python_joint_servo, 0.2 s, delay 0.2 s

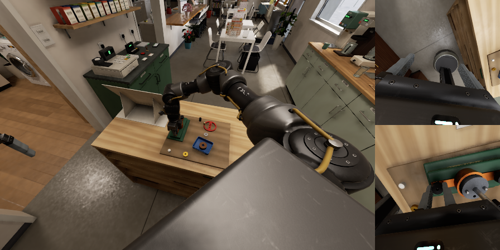R joints 84 28 -113 81 -64 -1 -78, 561 -257 74, 0 0 -100, 67 -74 0, 25. L joints 119 36 -113 94 -83 23 144, 549 315 360, 0 0 -100, 0 -100 0, 110. Torso joints 872. Head -35 49. Camera 114 -44 714, 54 -37 -76, -57 -82 0
right.servo_j([1.475, 0.484, -1.969, 1.416, -1.117, -0.019, -1.358])
right.gripper.move(0.025)
left.servo_j([2.081, 0.633, -1.980, 1.636, -1.453, 0.398, 2.513])
left.gripper.move(0.110)
torso.move(0.872)
head.move(-0.603, 0.863)

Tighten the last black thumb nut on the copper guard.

right.servo_j([1.415, 0.502, -1.837, 1.398, -1.210, -0.080, -0.560])
right.gripper.move(0.000)
left.servo_j([2.084, 0.633, -1.980, 1.635, -1.456, 0.401, 2.512])
torso.move(0.870)
